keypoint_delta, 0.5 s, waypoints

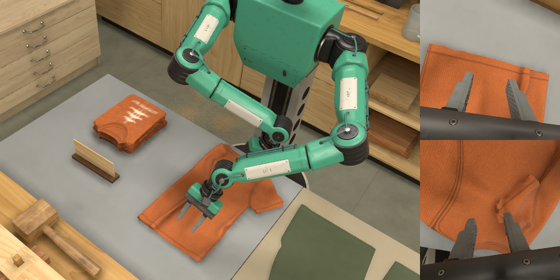R 235 1225 1078, -36 93 4, -93 -36 -7, 38. L 24 1221 824, -47 83 -28, -79 -26 56, 47. Base. Camera 1304, 6 72 70, 100 -8 0

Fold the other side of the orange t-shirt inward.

R509482494525502461515511496 L550505454526520489537498481 B500500500
